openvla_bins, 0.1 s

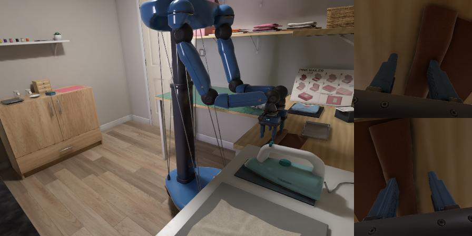R 499 101 1149, 6 93 36, -76 -19 62, 50. L 581 67 1230, 6 93 35, 76 19 -62, 50. Base. Camera 1380, -6 -93 -36

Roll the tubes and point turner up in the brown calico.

131 128 126 125 129 126 162 131 129 126 125 129 126 162 128 128 128
